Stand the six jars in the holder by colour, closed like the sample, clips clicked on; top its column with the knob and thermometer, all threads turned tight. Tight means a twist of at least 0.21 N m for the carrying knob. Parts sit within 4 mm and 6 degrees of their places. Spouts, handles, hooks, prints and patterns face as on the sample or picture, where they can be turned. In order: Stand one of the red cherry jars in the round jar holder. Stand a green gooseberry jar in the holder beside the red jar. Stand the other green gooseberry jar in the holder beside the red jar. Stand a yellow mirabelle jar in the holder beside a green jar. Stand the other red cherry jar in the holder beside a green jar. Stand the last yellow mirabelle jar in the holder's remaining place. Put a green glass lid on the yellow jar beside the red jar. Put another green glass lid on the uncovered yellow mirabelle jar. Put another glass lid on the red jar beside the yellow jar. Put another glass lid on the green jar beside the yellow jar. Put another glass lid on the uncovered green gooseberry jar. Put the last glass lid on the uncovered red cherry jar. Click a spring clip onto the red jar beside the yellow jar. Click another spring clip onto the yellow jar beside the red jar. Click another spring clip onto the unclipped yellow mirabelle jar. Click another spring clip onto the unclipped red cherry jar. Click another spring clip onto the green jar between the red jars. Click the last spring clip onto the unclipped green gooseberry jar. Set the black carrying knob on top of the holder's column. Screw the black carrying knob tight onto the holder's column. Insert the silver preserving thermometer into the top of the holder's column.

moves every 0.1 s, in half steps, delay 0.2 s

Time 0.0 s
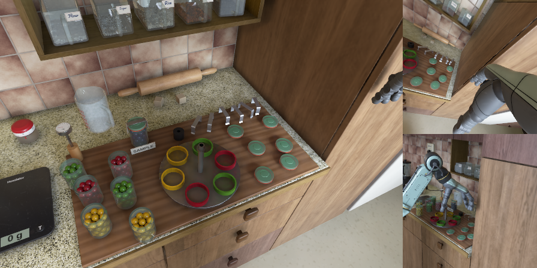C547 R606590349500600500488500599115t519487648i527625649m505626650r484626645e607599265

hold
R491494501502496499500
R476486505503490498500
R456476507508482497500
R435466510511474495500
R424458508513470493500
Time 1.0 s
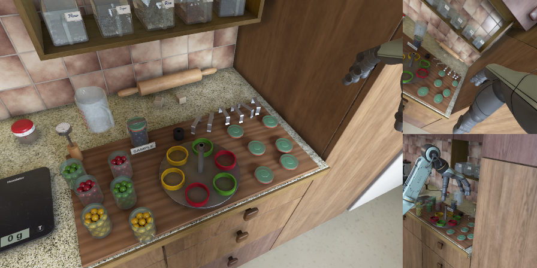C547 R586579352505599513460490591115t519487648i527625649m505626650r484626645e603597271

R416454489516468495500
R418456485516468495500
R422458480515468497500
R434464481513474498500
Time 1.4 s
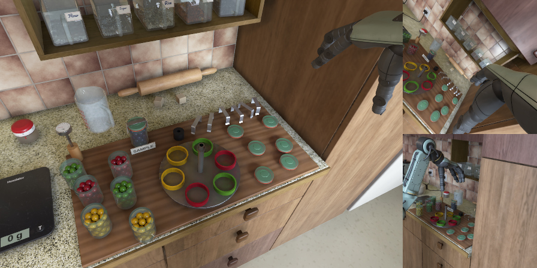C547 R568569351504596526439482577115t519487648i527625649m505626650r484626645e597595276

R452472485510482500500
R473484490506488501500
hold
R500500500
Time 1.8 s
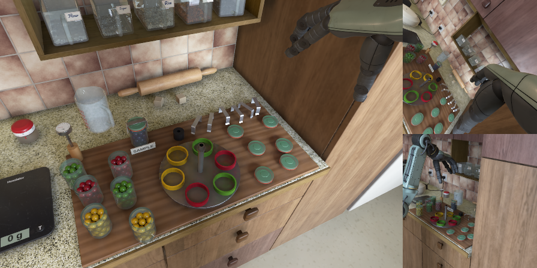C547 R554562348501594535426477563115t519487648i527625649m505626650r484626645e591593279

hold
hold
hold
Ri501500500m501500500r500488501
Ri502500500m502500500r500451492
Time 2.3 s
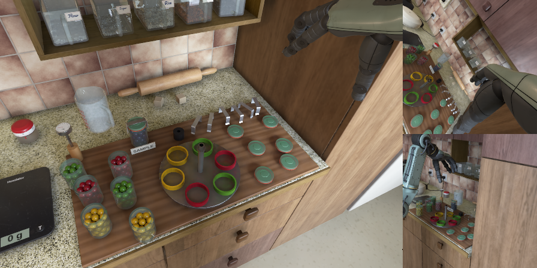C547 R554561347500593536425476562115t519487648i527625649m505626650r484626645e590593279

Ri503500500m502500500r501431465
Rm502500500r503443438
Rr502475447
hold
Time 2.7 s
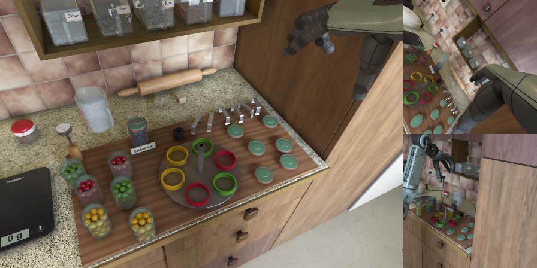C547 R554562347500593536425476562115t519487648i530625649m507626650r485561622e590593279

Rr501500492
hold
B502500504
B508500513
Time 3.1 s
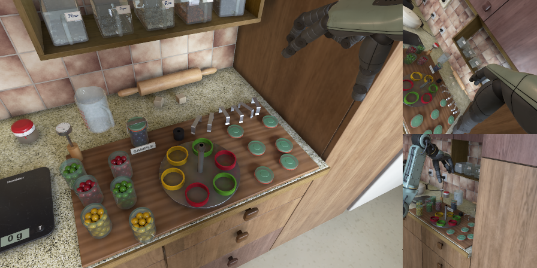C547 R554562347500593536425476562115t519487647i530625649m508626650r487549580e590593279

B516500525
R496502505 B523501537
B529501547
B534502553
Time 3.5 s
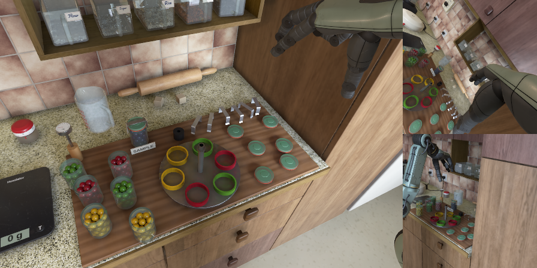C547 R547561348498593536422476558115t519487647i530625649m508626650r487548580e588593282

R497500500 B537502558
B538502559
R499500498 B536502557
B533502553
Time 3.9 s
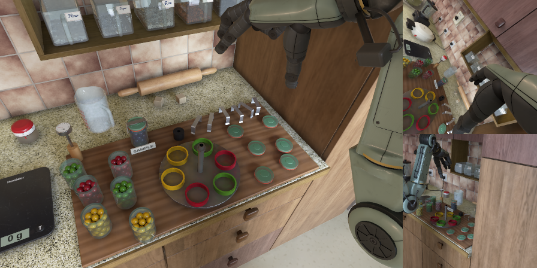C547 R522561352492593535414476545115t519487647i530625649m508626650r487548580e575593292

B530501546
B524501537
B517501527
R504498499 B509500515
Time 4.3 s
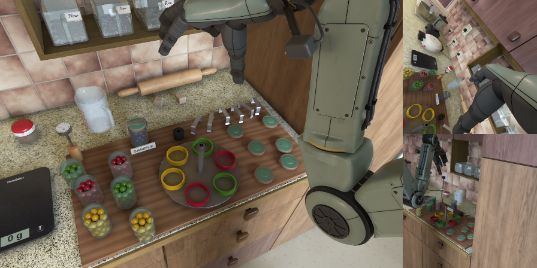C547 R500562352487594533408477531115t519487647i530625649m508626650r487548580e560593301

hold
hold
hold
hold
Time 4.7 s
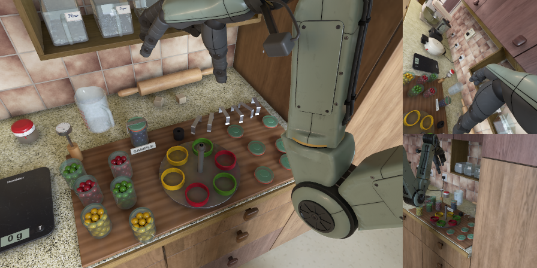C547 R494562351486594533407477527115t519487647i530625649m508626650r487548580e555593303

hold
R481506504499500498500t500502501i500496501m500498500
R465512506496500498500t500505501i500492501m500495500
R444530508493500497500t500508501i500490500m500492500
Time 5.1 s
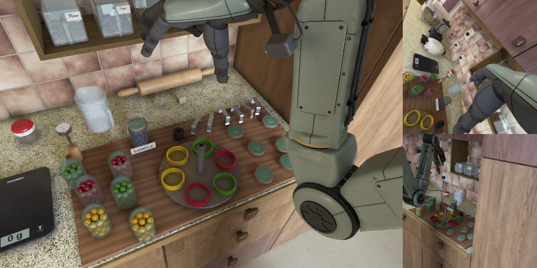C547 R494562351486594533407476527115t519487647i530625649m508626650r487548580e555593303

R425550512490500497500t500510501i500490500m500490500
R417564515489500495500t500509501i500491500m500489500
R415568515489500495500t500506500i500490500m500489500
R419568514490500497500t500504498i500491500m500490500
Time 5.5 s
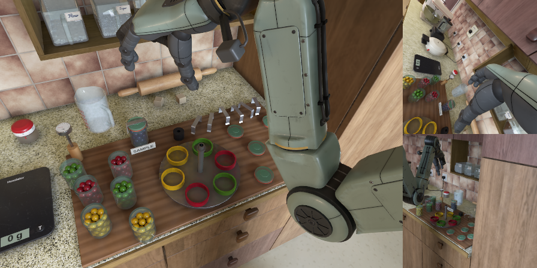C547 R481570353489596526406481529098t520496649i530612650m508615650r487548580e552592302

R421570513489500498500t500503498i500496500m500495500
R426576514489500498500t500506500i500497500m500495500
R432582512490500497500m500496500
R444590511490500497500t500505500
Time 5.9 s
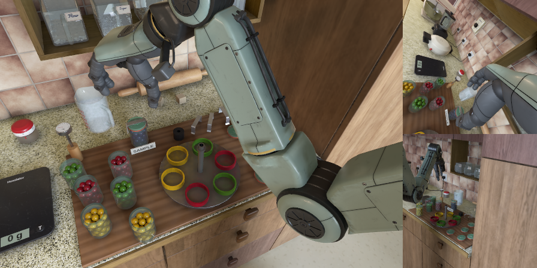C547 R463586355493598517405488530081t520504649i530602650m508605650r487548580e547590301

R457596509488500497500t500504500
R470600507489500498500t500504500
R481602504490500497500t500502500i500498500m500498500r500500499
R491600501490500497500t500506500i500496500m500496500r500500497
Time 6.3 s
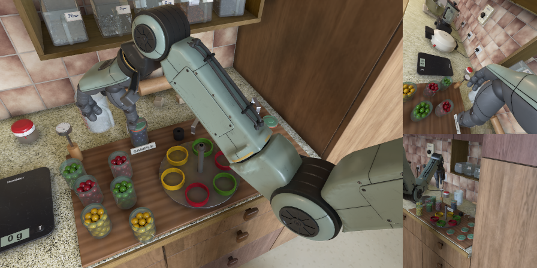C547 R452606357497600509405495531072t520510649i530601650m508601650r487548580e544589301

R497590502490500497500t499500500i501500500m501500500r499500500
R501568502494500499500t500499500m500502500r500500501
R501544502496500501500
R503522500i500501500
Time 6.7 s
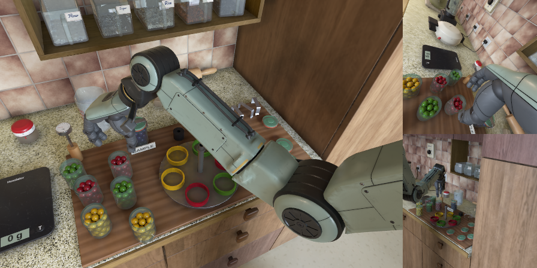C547 R450626358501600501405500531067t519513649i531599650m508599650r486548579e545590301

hold
R500500500
R500500500
hold
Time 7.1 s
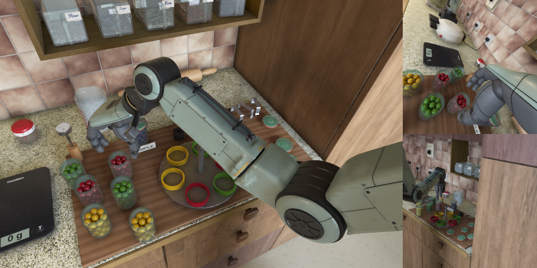C547 R450630358500600500405500531070t520511649i531600650m508601650r487548580e546590300

R500500500
R498502501
R495516504
R492530506
R490536507
R490532507
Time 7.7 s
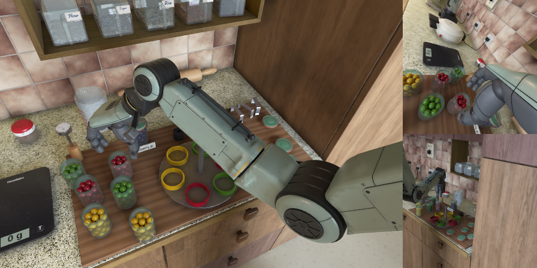C547 R450632358500600500405500531070t520511649i531600650m508601650r487548580e546590301

R495518504
hold
hold
hold
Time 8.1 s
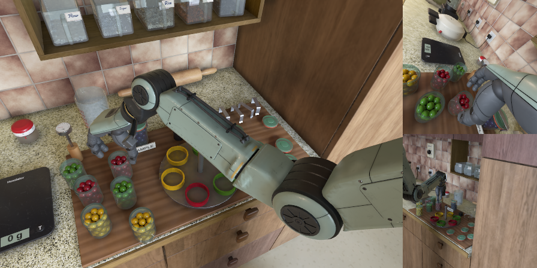C547 R448638359500600500405500531070t520511649i531600650m508601650r487548580e545589301

hold
R500516500t500503500i500497500m500496500
R500528500t500507500i500493500m500493500
R500528500t500510500i500490500m500490500
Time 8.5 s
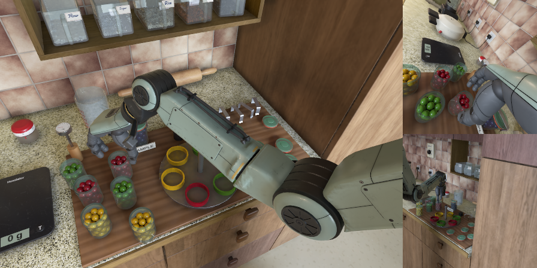C547 R448638359500600500405500531070t520511649i531600650m508601650r487548580e545589301

R500520500t500511500i500489500m500490500
R502512499t500505500i500489500m500490500
R502504499t500500499i499500500m500500499
Rt501509498i499497499m500498498r500500498
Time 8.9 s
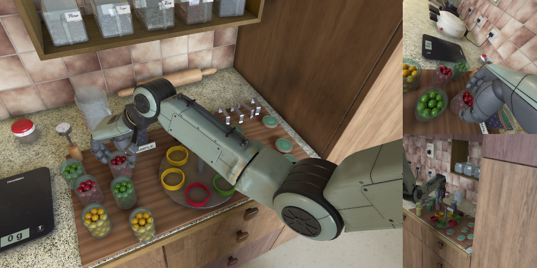C547 R448644359500600500405500531051t520520649i531590650m508590650r487548580e545590301

Rt502520496i499493498m500494497r500500496
Rt502524496i499489498m500491498
Rt502522496i499489498r500500496
Rt502525495i499485497m500488497r500500497
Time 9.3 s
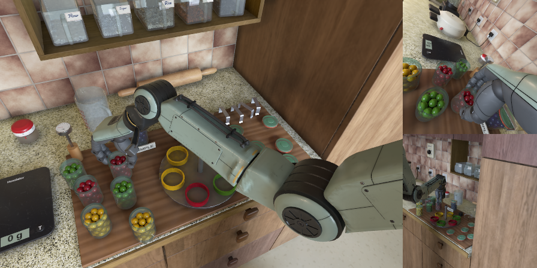C547 R448644359500600500405500531047t520522648i531589650m508588649r487549577e546590301

R498498501t502524495r500500497
R498480501r500501497
R501456502
R507424503r500501497
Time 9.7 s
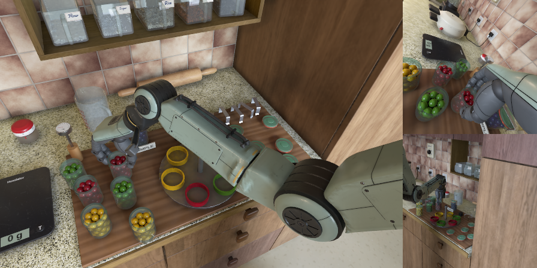C547 R448644359500600500405500531046t520523648i531588650m508588649r487549573e546590301

R517402507
R535398517500502500500m499489497r499501497
R553410526
R573436536
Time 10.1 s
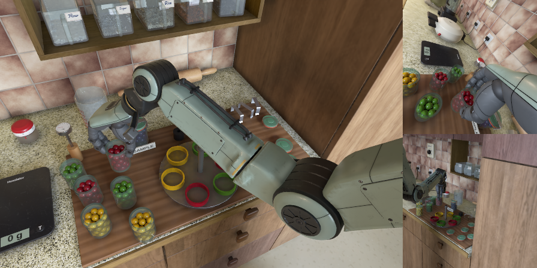C547 R450630360500600500405500531046t520523648i531588650m508587649r487550570e546589302

R590458543499502498500
R599474542
R603482537
R607486529
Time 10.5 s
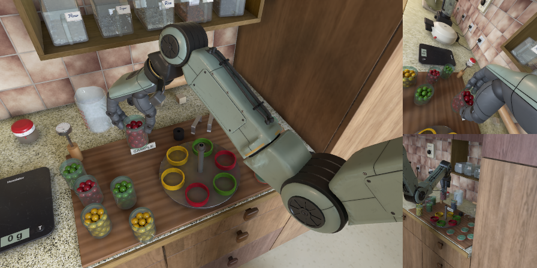C547 R465615367500600500406500533046t520523648i531588650m508587649r486551568e551590305

R608486520500502497500
R610486509
R612488501499502498500
R610496492
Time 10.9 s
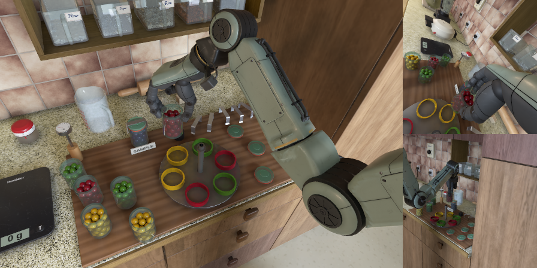C547 R488612373500600500406500534046t520523648i531588650m508587649r486551568e561594304

R605510488
R592538488499502498500
R576564489
R549582492
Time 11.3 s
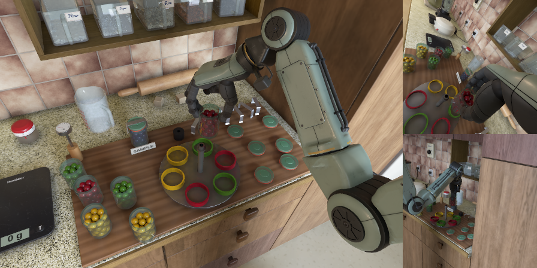C547 R511612372500600500406500535046t520523648i531588650m508587649r486551568e572598299

R525586497
R509570499500502497500
R502544499502502499500
R500520500
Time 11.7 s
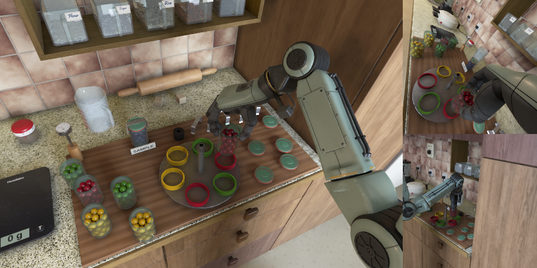C547 R523628371500600499406500535046t520523648i531588650m508587649r486551568e578601288

hold
R500498500
hold
hold
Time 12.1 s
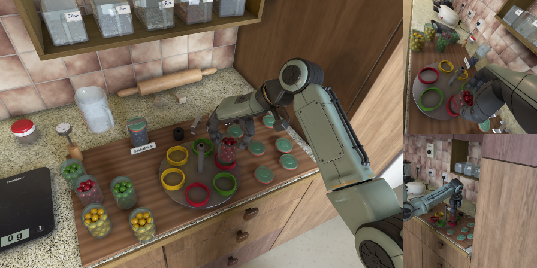C547 R523635371500600500407500536046t520523648i531588650m508587649r486551568e579601286

R499512498
R497526500
R498530501
R500524500
R500512500
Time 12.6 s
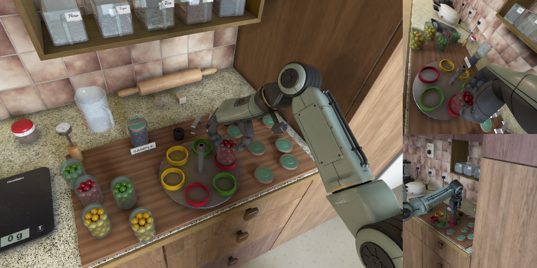C547 R523638371500600500407500536046t520523648i531588650m508587649r486551568e579601286

hold
hold
R500502500t502519496i498489498m500492498r500501500
R500500500t501506499i499496499m500497499
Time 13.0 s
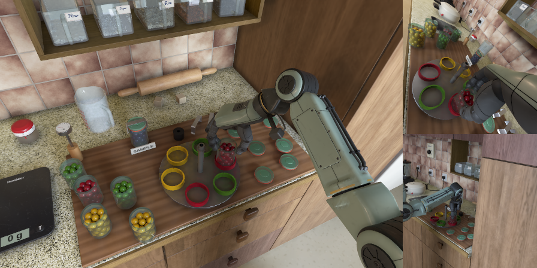C547 R522641371500600500407500536046t520523648i531588650m508587649r486551568e579601285

Rt500499500i501500500m500501500r500499500
R500496500i501501500r500499500
R500484500i500501500m500501500
R499468498t500500499i500501500m500501500
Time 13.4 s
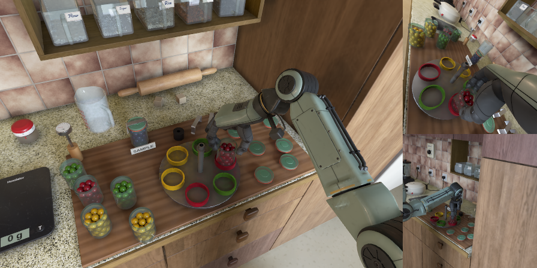C547 R522641371500600500407500536049t520520648i532589650m508588649r486551568e579601285

R489444495t500498500i500503500m500503500
R473426487500502500500t500494500i499507500m500507500r500499503
R444436474500504500500t500491500i499510500m500510500r500499506
R419460463499504498500t500493500m500509500r501499506
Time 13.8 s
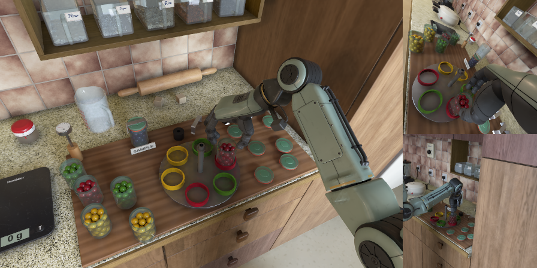C547 R521632370500600501407500536053t520519648i532592650m508591649r486550568e579601286

R406486455497504500500i500504500r501499507
R402502453498504501500r500499506
R402512453501504502500
R402514453501504502500r500500502
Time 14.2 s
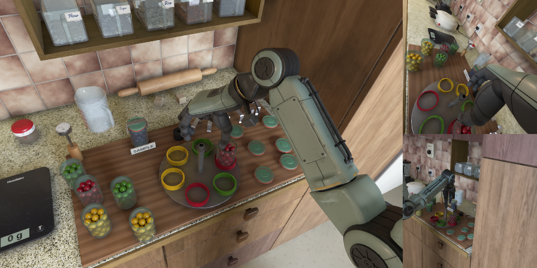C547 R503625362501600500408501540071t519511648i531601650m508601649r487548576e574600287

R402516453500504503500
R402514453500504503500r500500501
R402516453501504502500
R403518454501504502500
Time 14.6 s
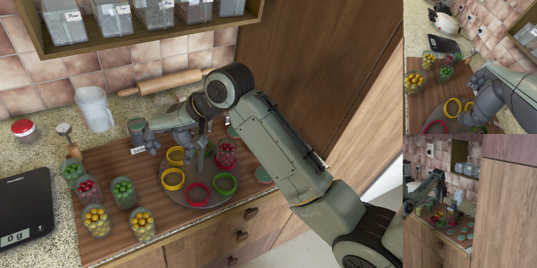C547 R482628351501600500410501543071t519511648i531601650m508601649r487548579e569600286

R408520455500504503500
R419522460500504503500
R443524472
R467522485
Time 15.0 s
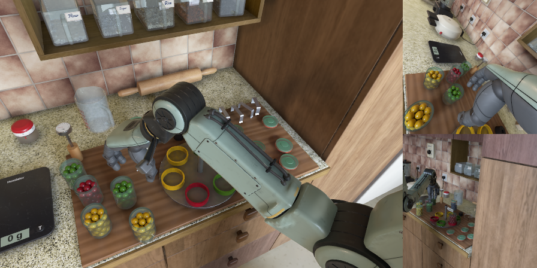C547 R461632341501600500411501546071t520511648i531601650m508601649r486548580e560598287

R486514495
R497506500
hold
R500500500
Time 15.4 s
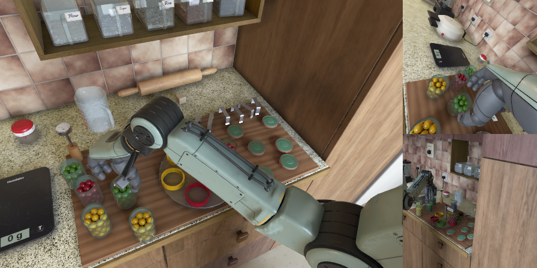C547 R454635338501600500411500546071t520511648i531601650m508601649r486548580e556597287

hold
hold
R501518502t500503500i500498500m500499500
R504536502t500507500i500495500m500495500
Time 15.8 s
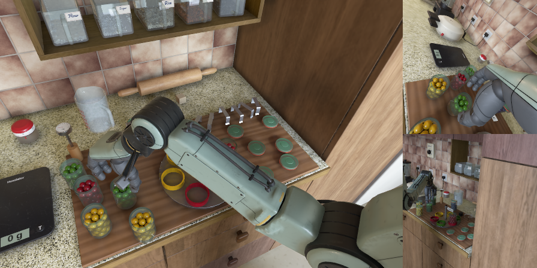C547 R454635338500600500411500546071t520511648i531601650m508601649r486548580e556597287

R503536500t500510500i500492500m500492500
R500526500t500511500i500490500m500490500
R500514500t500510500i500489500m500489500
Rt500497500i500489500m500489500
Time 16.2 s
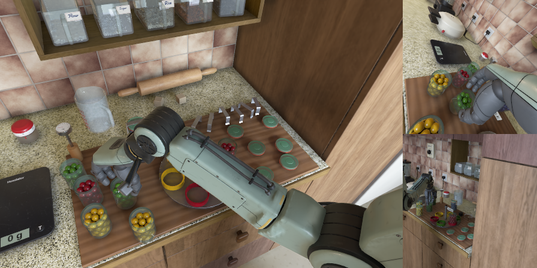C547 R454641338500600500411500546057t520519648i531594650m508595649r486548580e557597286

Rt500502500i499499500m500501500r500500499
R502502499t501515498i499497499m500499499r500500497
Rt502527495i499494498m500496498r500500496
R500502500t502525495i499490498m500491497r500500496
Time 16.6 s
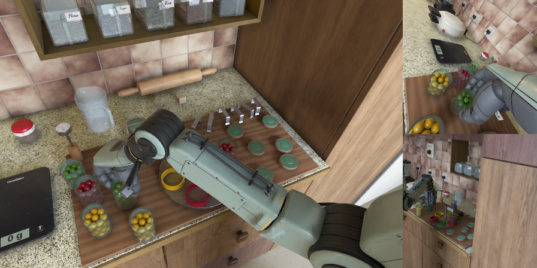C547 R454643338500600500411500546050t519519649i531588650m508589650r486548579e557597286

Rt502525495i499485497m500487497r500500497
R501498502r500500497
R507484507r500501497
R516468515500498500500r500501497
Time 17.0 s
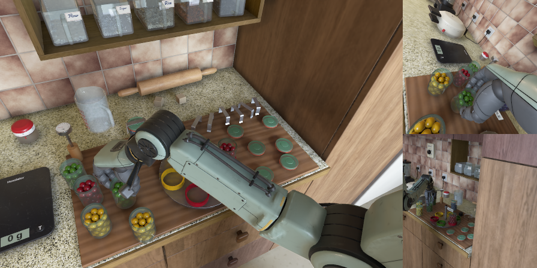C547 R455643338500600500411500546047t519524648i531589650m508590649r486548574e557598286

R537456535500494500500r500501497
R561454554500490500500
R577462565500488500500r500501497
R580468570500486500500
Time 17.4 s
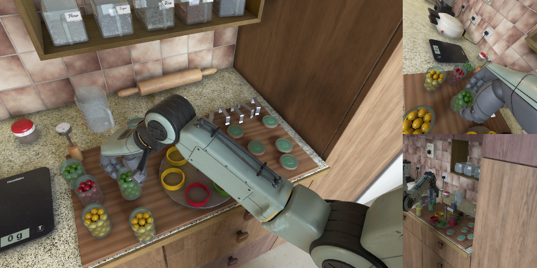C547 R461636344500600500410500543047t519523649i531589650m508589650r486549570e558598287

R578474570500486500500
R578476570499488498500t503525494r500502499
R579476569500488497500
R579476569502488499500
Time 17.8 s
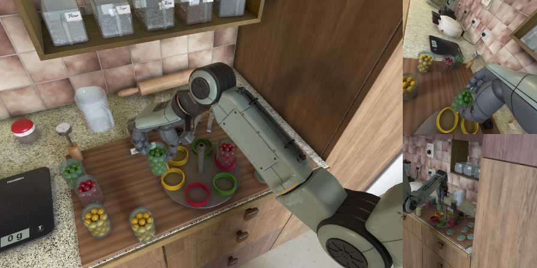C547 R478630359499600500406500534047t519523649i531589650m508589650r486550568e563598292

R580484570500488500500
R579492569499488498500
R569512561499488498500
R555534549500490497500
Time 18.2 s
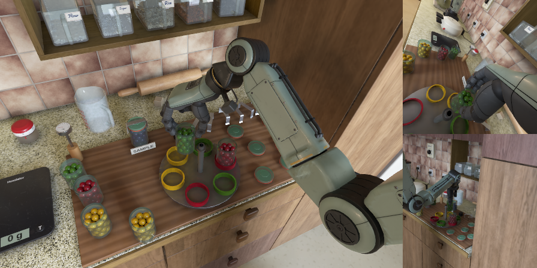C547 R495626374499600500403499525047t520523649i531589650m508589650r486552567e566597299

R533538528502494499500
R513532511502496499500
R503518500
R502506499
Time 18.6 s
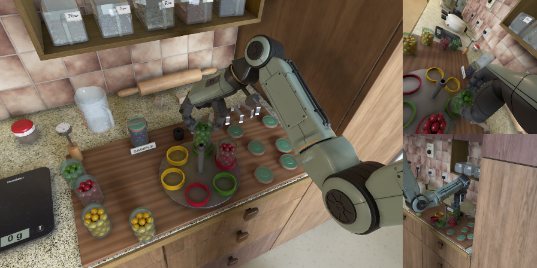C547 R505633383500600500402500518047t520523649i531589650m508589650r486552567e569595305

R500500500500500500500
R500498500
hold
hold
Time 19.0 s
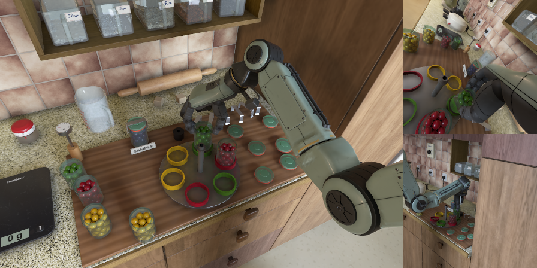C547 R506635383500600500402500517047t520523649i531589650m508589650r486552567e569595305

R499510498
R499520498502500499500
R502522499
R502518499
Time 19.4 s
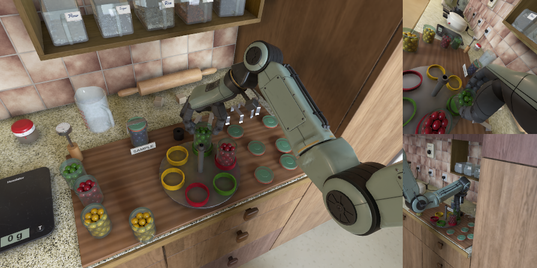C547 R506636383500600500402500518047t520523649i531589650m508589650r486552567e569595305

R500510500
hold
hold
Rt502519496i498490498m499491497
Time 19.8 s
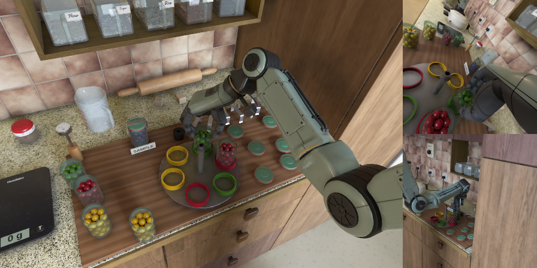C547 R506640383501600501402501517047t520523649i531589650m508589650r486552567e570595304

Rt500507499i499496499m500497499
Rt500499500i501500500m500501500
R502496499i501501500
R502484499i500501500m500501500
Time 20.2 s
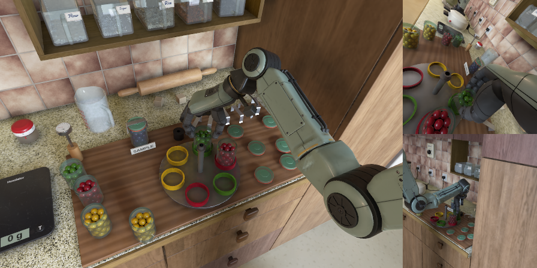C547 R506640383501600501402501517048t520522649i531589650m508589650r486552567e570595304

R496470498t500500499m500501500
R471458491t500498500i500503500m500503500
R443458479t500494500i500506500m500506500r500498503
R420474471t500491500i500509500m500509500r500497507
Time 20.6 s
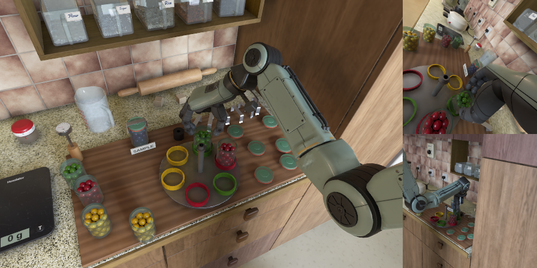C547 R505635382501600501402501518051t520521648i531591650m508591650r486552567e569595304

R405490468t500492500i499508500m500507500r500497508
R400500464500502500500r500499507
R399506462m500502500r500500505
R400506464
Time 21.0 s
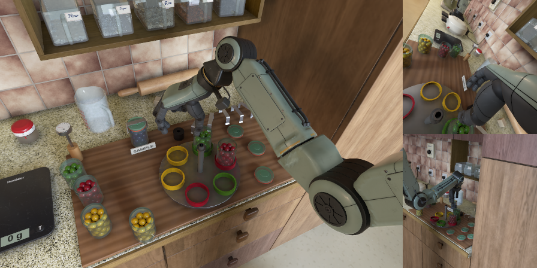C547 R487630376501600501402501518070t520512648i531601650m508600650r486549575e563594305

R400506464500500503500r500500502
R400508464
R400508464
R400506464
